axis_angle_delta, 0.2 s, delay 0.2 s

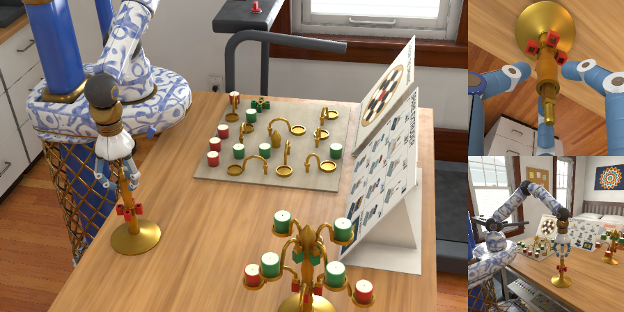R 231 -450 185, 2 -1 -100, 10 -100 1, 36, tips 0 -26 147, 23 13 147, -22 13 146. Base. Camera 833 -1457 1050, -24 78 -58, 97 25 -6

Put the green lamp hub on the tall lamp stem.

position: 0.0 0.0 3.4; gripper: 3.6; thumb: 0.0 0.0 0.0; index: 0.0 0.0 0.0; middle: 0.0 0.0 0.0
